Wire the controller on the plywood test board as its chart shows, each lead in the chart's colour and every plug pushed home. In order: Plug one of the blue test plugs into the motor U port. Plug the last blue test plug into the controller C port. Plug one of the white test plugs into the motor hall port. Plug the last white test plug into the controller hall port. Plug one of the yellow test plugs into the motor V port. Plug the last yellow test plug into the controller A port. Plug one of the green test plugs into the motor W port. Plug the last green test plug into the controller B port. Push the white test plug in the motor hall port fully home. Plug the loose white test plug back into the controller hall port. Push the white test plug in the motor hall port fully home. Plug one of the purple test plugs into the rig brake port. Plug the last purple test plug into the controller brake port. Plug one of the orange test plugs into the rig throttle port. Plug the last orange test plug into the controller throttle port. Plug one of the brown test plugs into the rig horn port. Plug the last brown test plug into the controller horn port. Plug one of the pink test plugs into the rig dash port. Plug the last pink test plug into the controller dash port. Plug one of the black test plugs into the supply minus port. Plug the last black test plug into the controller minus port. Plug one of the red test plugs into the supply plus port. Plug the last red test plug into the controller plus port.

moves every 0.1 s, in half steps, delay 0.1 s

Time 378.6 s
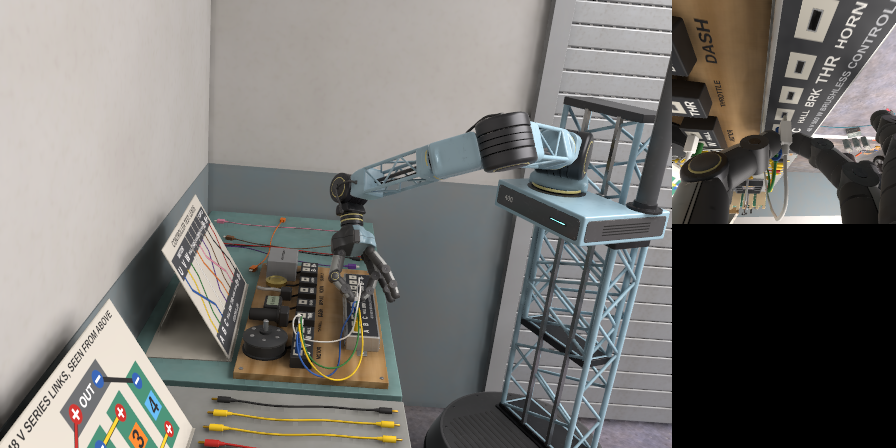C519 R529673622512582444599495514005t500486675i530596676m500515677r470594676e599564593

R500508502
R500508502
hold
hold
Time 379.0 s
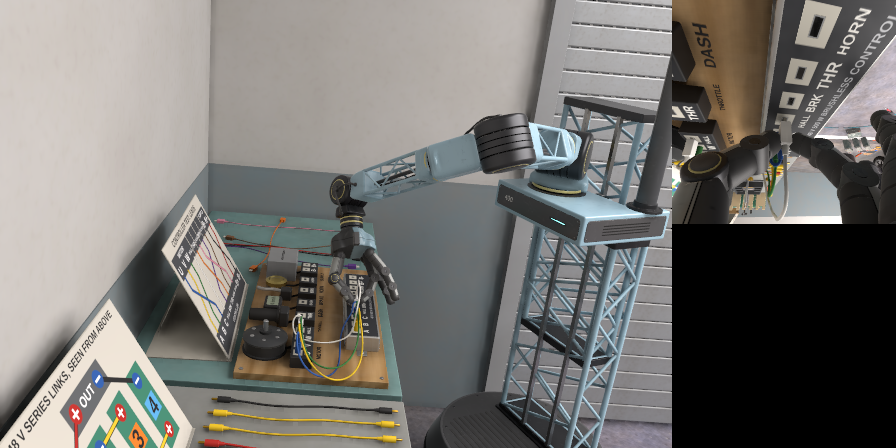C519 R529675622511582444599495514005t500486675i530596676m500515677r470594676e599565593

hold
R500510500
R500516500
R500520500
R501522498
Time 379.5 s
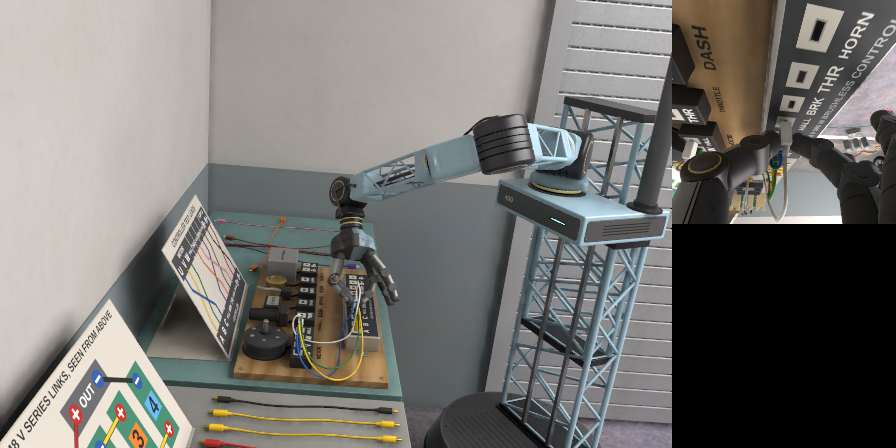C519 R529676622511582443599496514005t500486675i530596676m500515677r470594676e598566593

R501520498
R502520500
hold
hold
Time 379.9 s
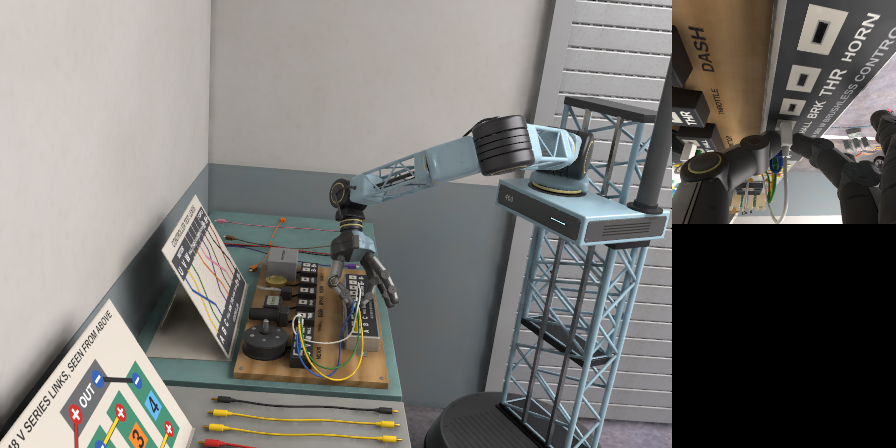C519 R529677622511581443599496514005t500486675i530596676m500515676r470594676e598566593

R500508502
R500500502
R500496500e505500497
R500494500e503504497
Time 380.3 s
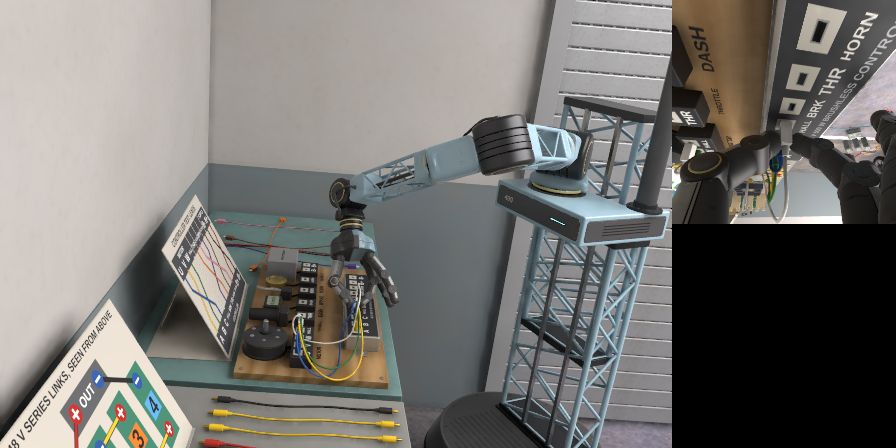C519 R529677622512582444599495514005t500486675i530596676m500515677r470594676e598566593

R500494500
hold
R500494502
hold
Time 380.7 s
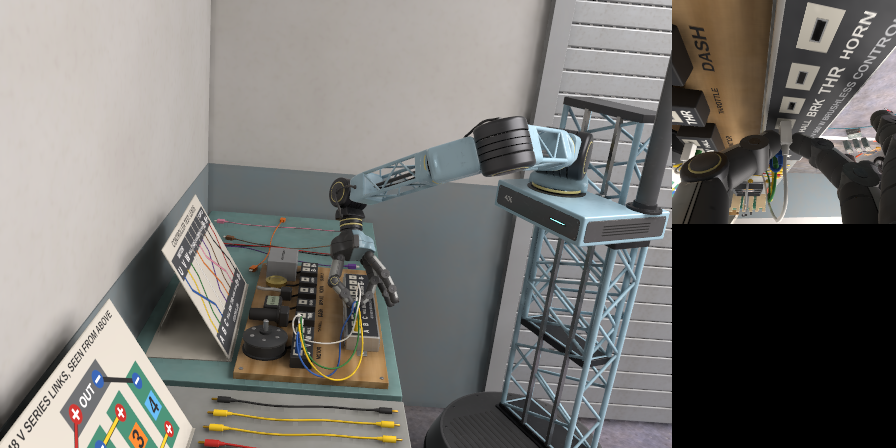C519 R529676622512582444599495513005t500486675i530596676m500514677r470594676e599567592

R500496502
R500502502
R500510502
R500514500
R500518500
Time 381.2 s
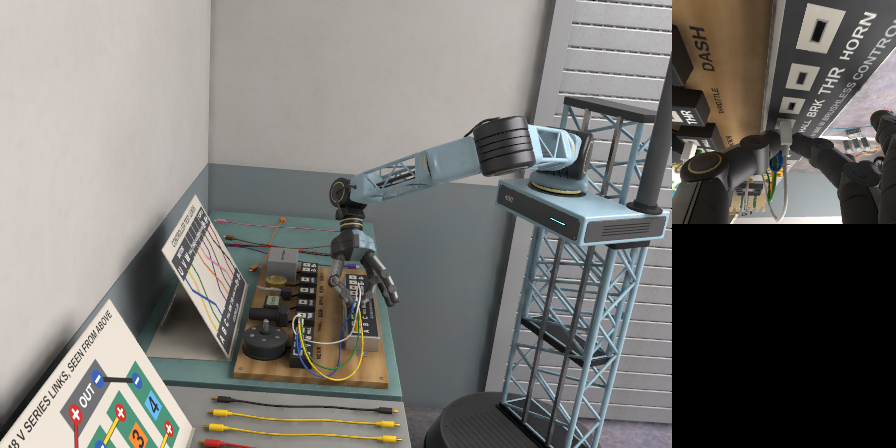C519 R529676622511582444599496513005t500486675i530596676m500515677r470594676e598567593

R500518500
hold
hold
R502510501t500511495m500482493
R502506501t500499500m500499500
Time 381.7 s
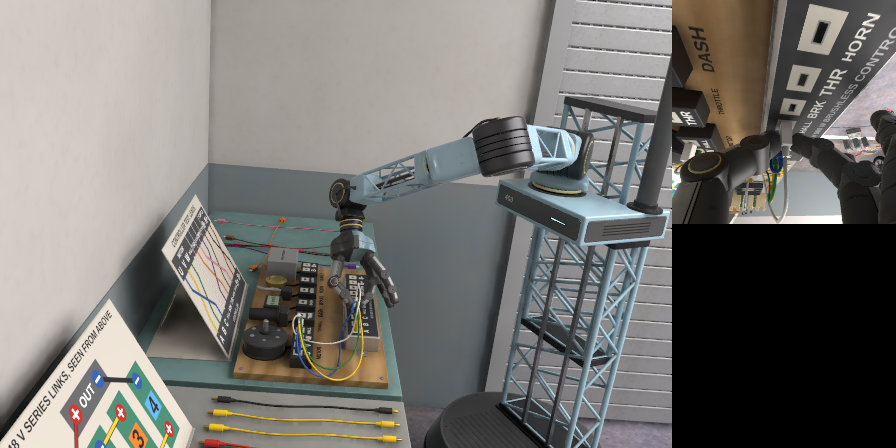C519 R529677622511581443599496514005t500486675i530596676m500515676r470594676e598567593

R500504500m500501500
R500502500
Rt500499500
R500498502m500500499
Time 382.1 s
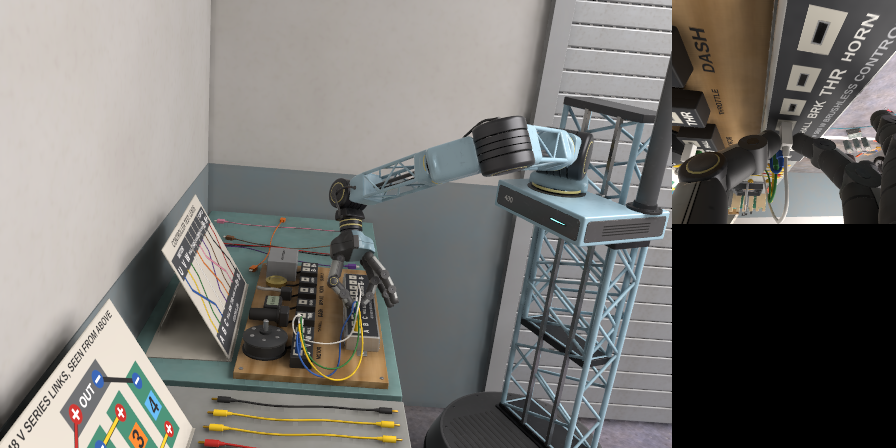C519 R529677622511582444599495513009t500485675i530596676m500517677r470594676e598567593

R501494506t500495500i500502499m500504500r500502499
R498490509t500490500i500515492m500507500r500515492
R496478517i500517490m500507501r500520489
R496462524t500494501i500516490m500504501r500517490
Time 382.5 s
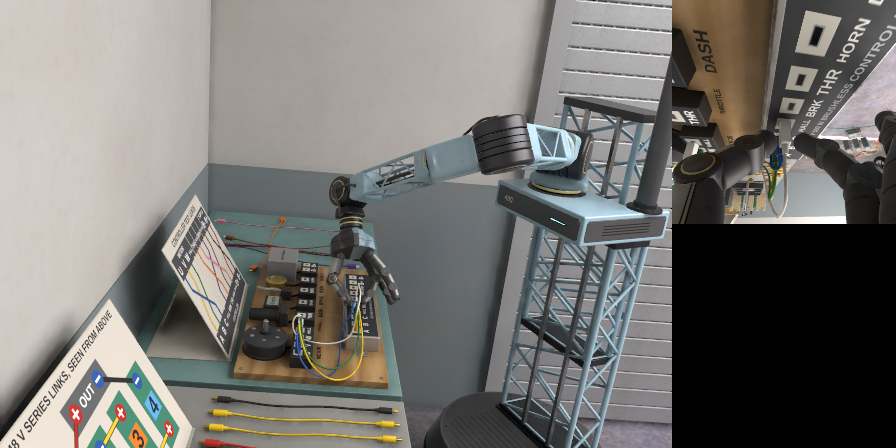C519 R529675623511582444599495513020t500479675i530604672m500522677r470602673e598566593

R494438532i500512491m500500501r500514490e495470512
R490418533i500512490r500512491e497458513
R482402519i500509492m500499500e501448514
R468398494500502500500i500506495r500506495e514444507
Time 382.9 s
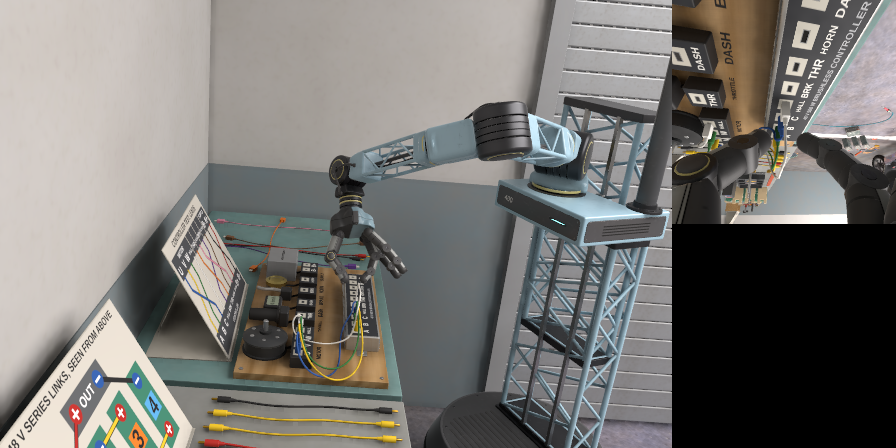C519 R527661629511582444599496513025t500474676i530620661m500523678r470621660e597559595

R444432458502506501500e515468501
R423472429503508503500i500502499e507496496
R412498412503510503500e501512496
R413506414503512505500e499518494
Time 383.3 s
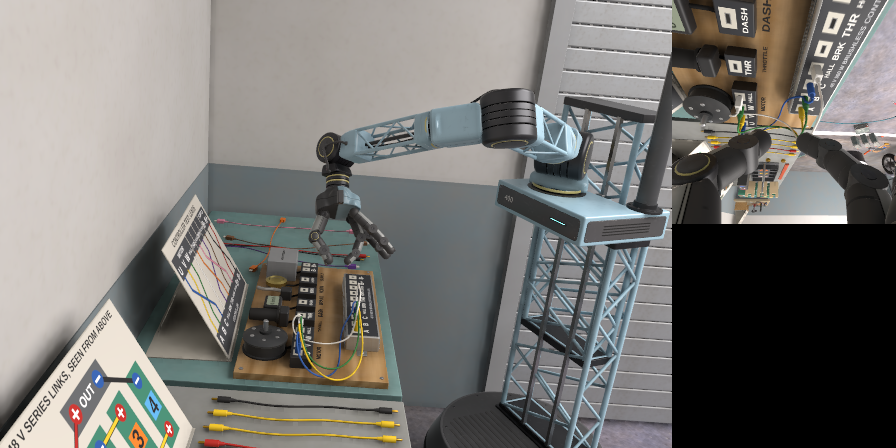C519 R513648619508583445600497509025t500474676i530625657m500523678r470624657e599552596

R424506424501510506500e499520494
R437506435501508506500
R453506452501508504500
R467504467
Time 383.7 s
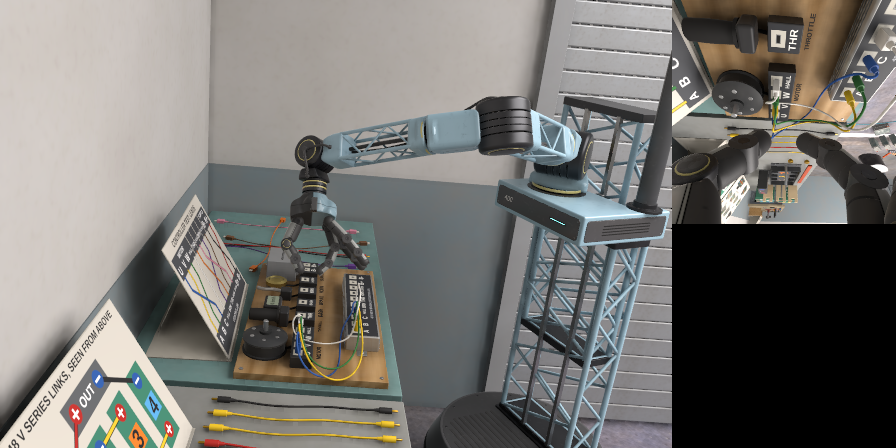C519 R498650604502585447600499502025t500474676i530625657m500523678r470625657e598556596

R483502482
hold
R500500500500502502500
hold
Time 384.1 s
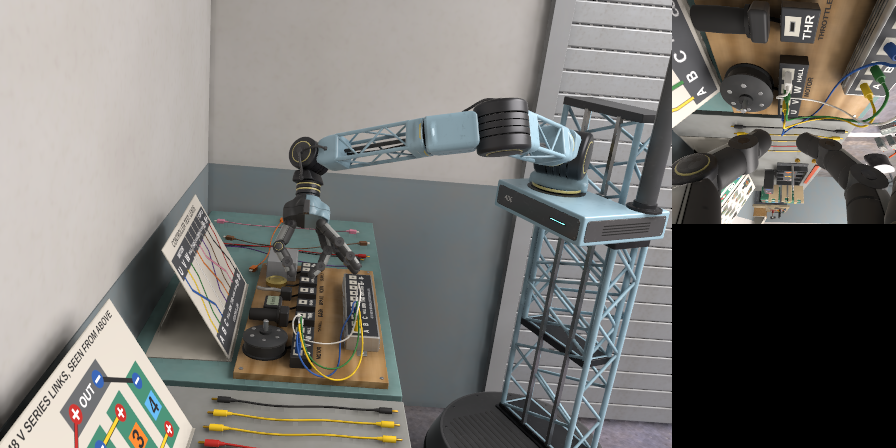C519 R495650601501585447600499501025t500474676i530625657m500523678r470625657e597557596

Rt500499500i500497503m500499500r500494505
Ri500489509r500488510
Ri500488510r500487510
Ri500488509r500487509
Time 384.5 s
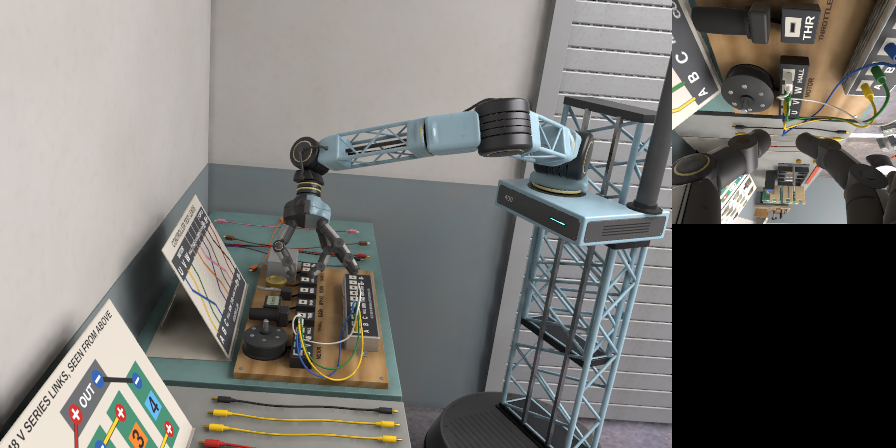C519 R495650601500585447600500500025t500474676i530619662m500523678r470617663e597557596

Ri500491506r500488508
Ri500495503r500489507
Ri500494503r500491505
Ri500494503
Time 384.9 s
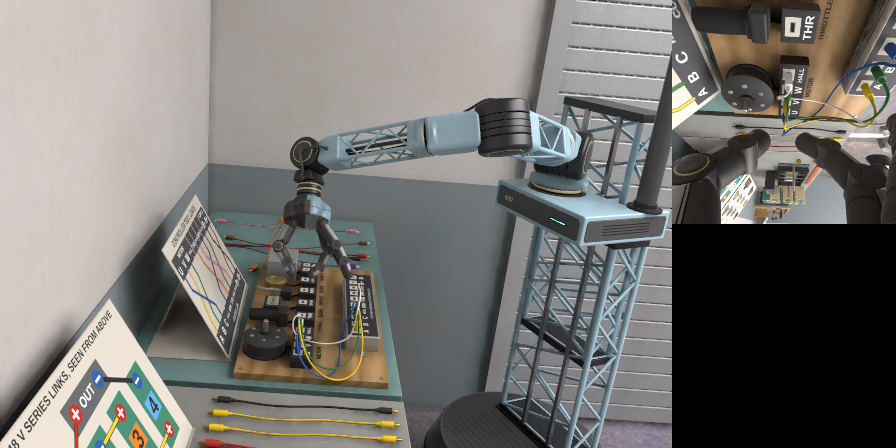C519 R495650601500585447600500500025t500474676i530608670m500522678r470603672e597557596

Ri500493504r500497501
Ri500493503r500497501
Ri500494503r500496501
Ri500495502r500496501
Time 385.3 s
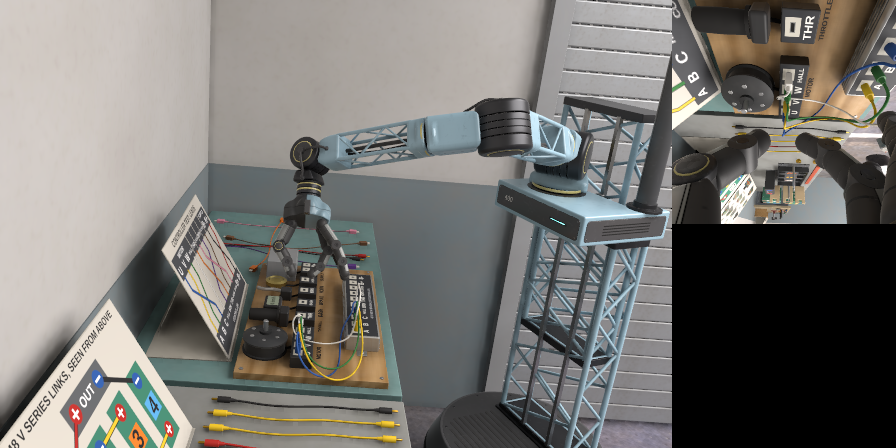C519 R495650601500585447600500500025t500474676i530600674m500522678r470598675e597557596

Ri500495502r500496501
R500502500i500496501r500495501
R500512500i500496501r500495501
R502524500i500496501r500495501
R502536500i500496501r500495501
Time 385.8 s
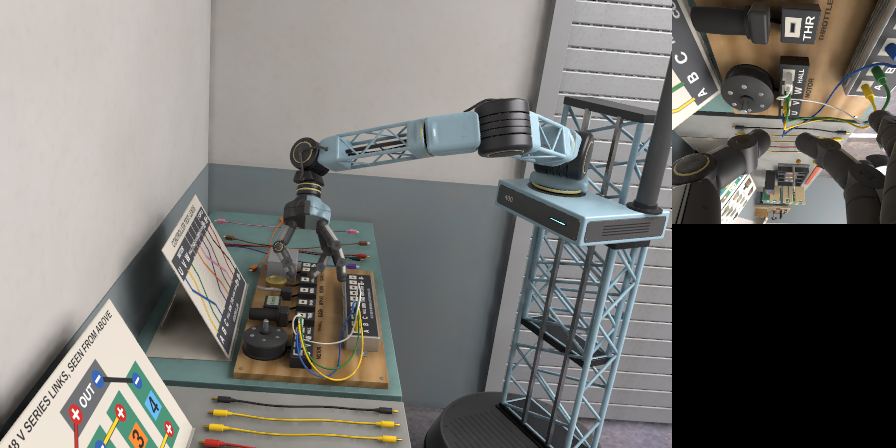C519 R495650601500585447600500500025t500474676i530594676m500522678r470592676e597558596

R504548499502500501500i500495501r500494501e498532492
R504560499504500501500i500495501r500494501e500542490
R505568497i500495501r500495501
R504568491502500500500i500495501
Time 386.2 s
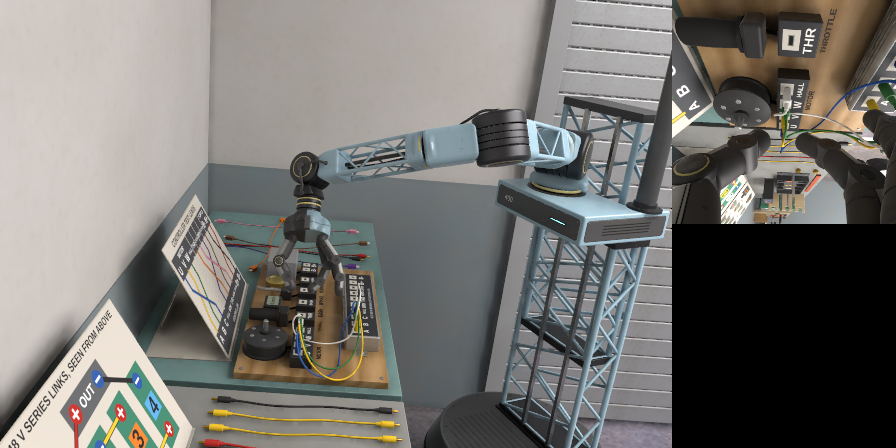C519 R495661601500586449600500500025t500474676i530588677m500522678r470584678e597564594

R503562487i500495500r500498500
R502552481i500496500
R501542479500500502500i500497500
R500530484
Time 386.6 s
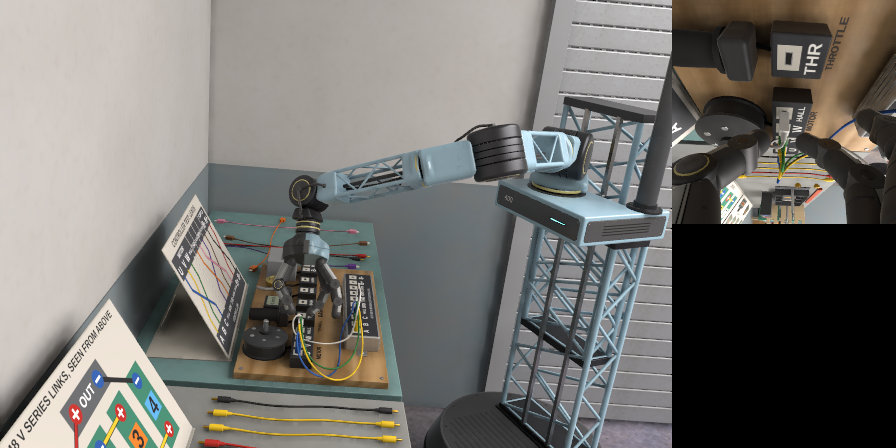C519 R496675598501586449600499501025t500474676i530582678m500522678r470581678e596571594

R501520487
R500510494
hold
hold
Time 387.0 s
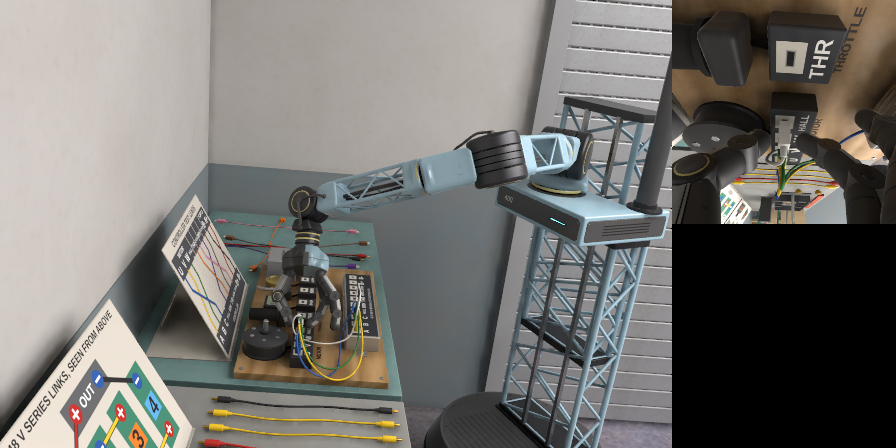C519 R496680595500586449600500501025t500474676i530581678m500522678r470581678e596574593

Rt500509500m500494501
Rm500491499
Rm500490499
Rm500489497
Rt500502500m500489497
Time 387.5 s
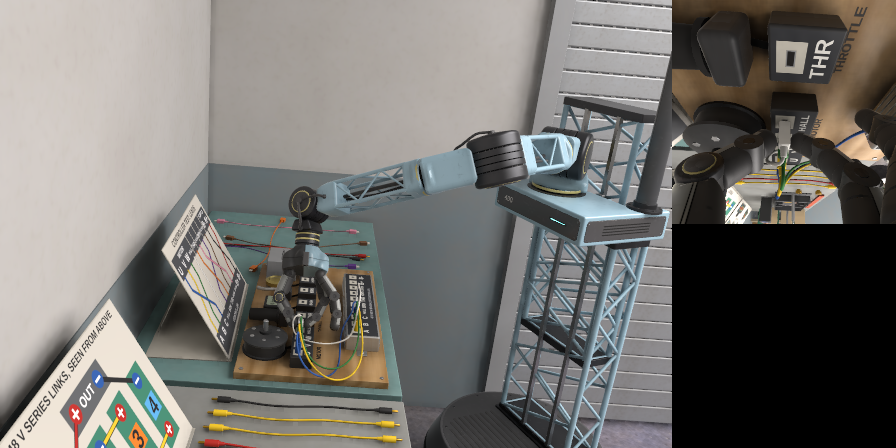C519 R496679595500586449600500501011t500481676i530581678m500515678r470581678e596574593

Rt500503500m500489496
Rt500505499
Rt500508498
Rt500510497
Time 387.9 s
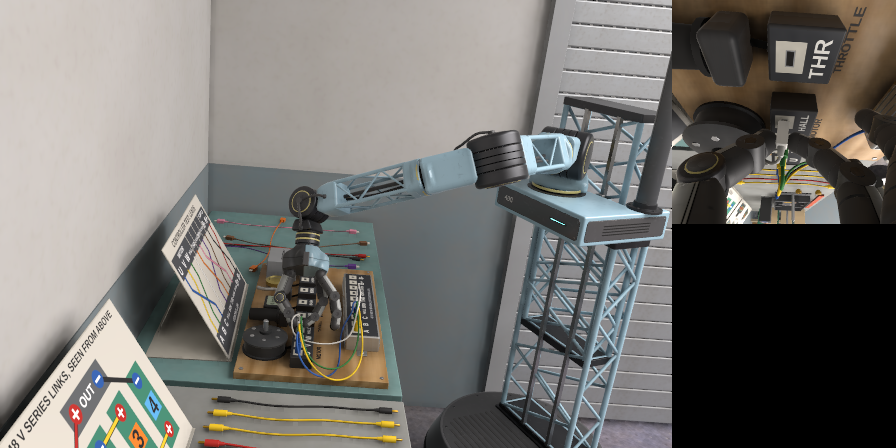C519 R496679595500586449600500501008t500481677i530581678m500512677r470581678e596574593

Rt500511497
Rt500511496m500490496
hold
Re503506497
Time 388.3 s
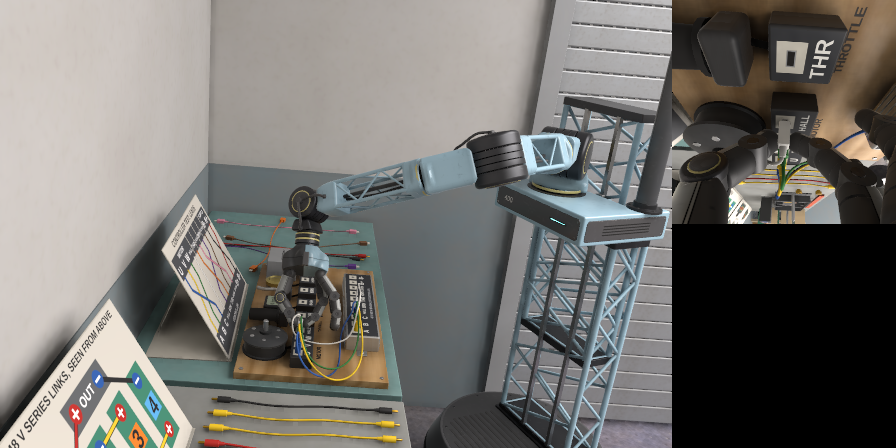C519 R496679595500586449600500501007t500484676i530581678m500514678r470581678e596574593

R501500504492500500500
R501498506484500500500
R500496510479500499500
R500494508481500498500
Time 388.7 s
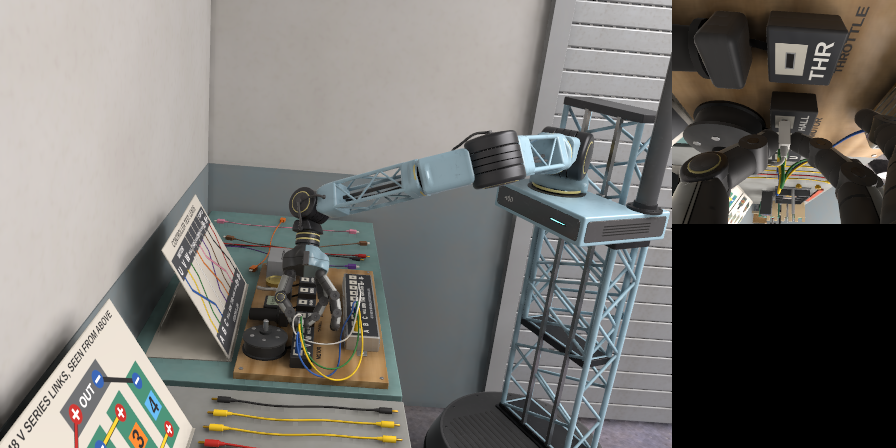C519 R496679596500583445600500501007t500484676i530581678m500514678r470581678e594574594

R499488504487500499500
R499480502
R500476502
R502482500
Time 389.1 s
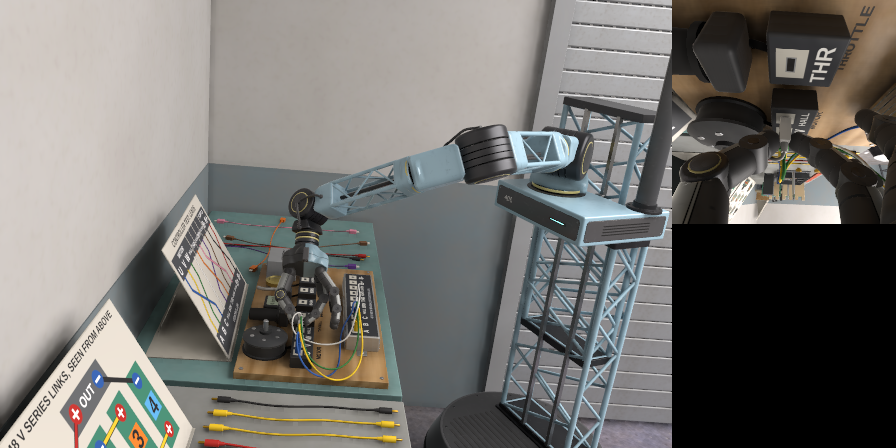C519 R496678596500578437600500500007t500484676i530581678m500514678r470581678e591572597

R500492500t500496501
Rt500493501
Rt500490501
hold
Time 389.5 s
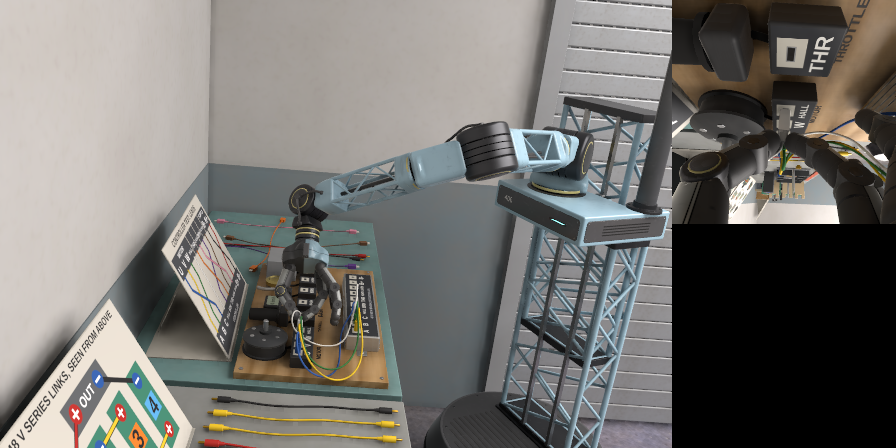C519 R496675596500578437600500500003t500483676i530581678m500509676r470581678e591571597

Rt500498500
Rt500504500m500495498
Rt500506499m500493497
Rt500496499m500508503
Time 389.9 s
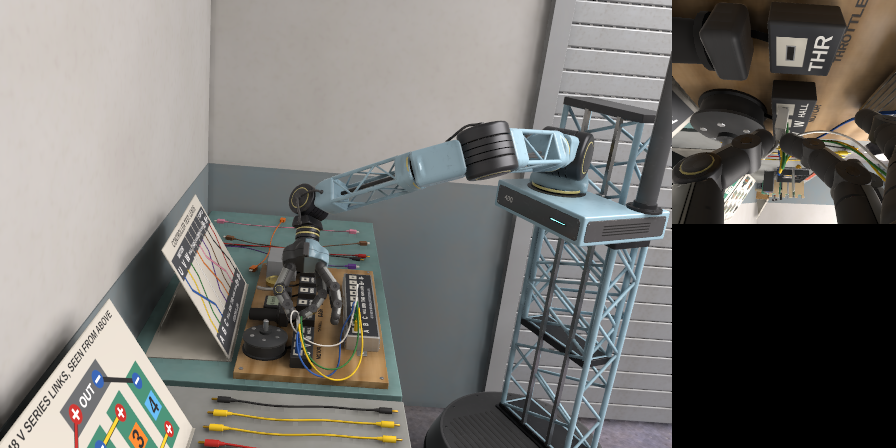C519 R496675596500578437600500500005t500477677i530581678m500505675r470581678e591571597

Rt500492499m500509501
Rt500490499
Rt500494500m500507500
Rt500498500m500510502
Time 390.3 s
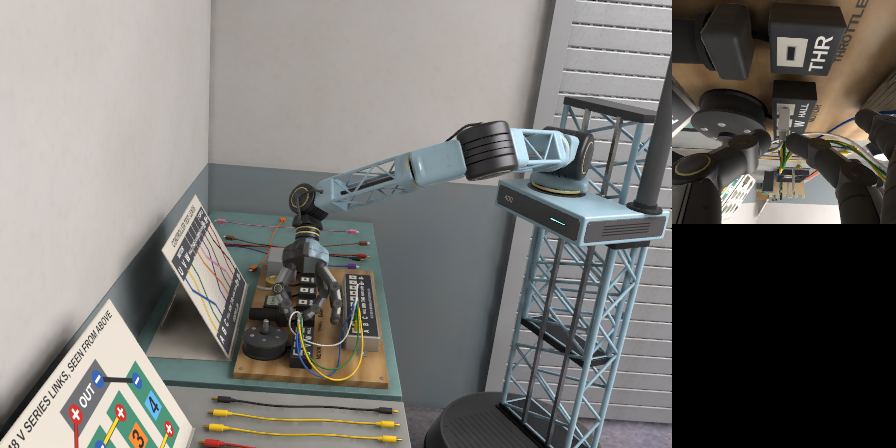C519 R496675596500578437600500500016t500473676i530581678m500513676r470581678e591571597

hold
hold
hold
hold
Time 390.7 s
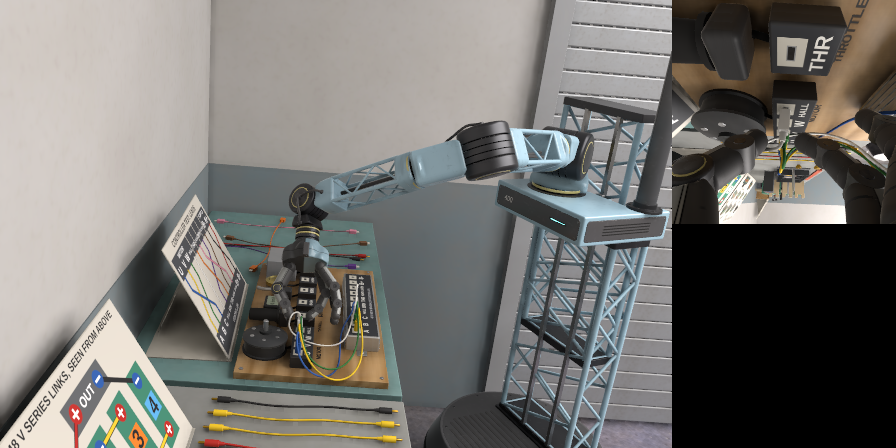C519 R496675596500578437600500500028t500471676i530581678m500522678r470581678e591571597

hold
R504504501
R506506500
R504506499
R502502500
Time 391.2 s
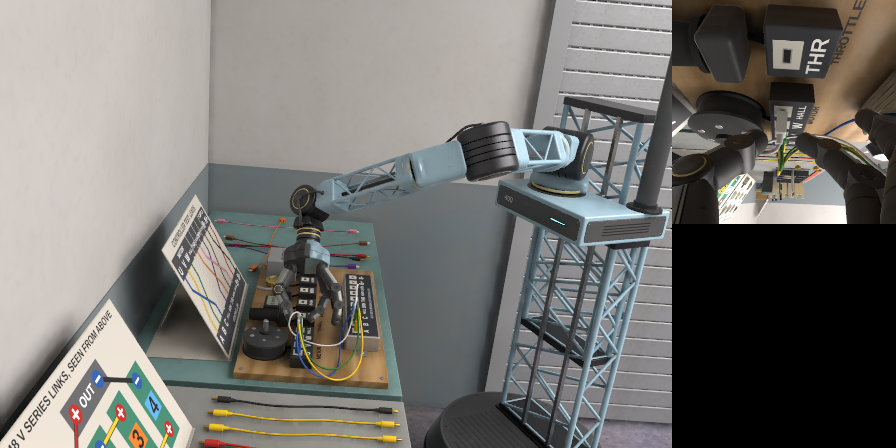C519 R497676596500578437600500500028t500471676i530581678m500522678r470581678e591571597

hold
hold
Rt500511500m500494501
Rt500512500m500490498
Rt500513500m500489497
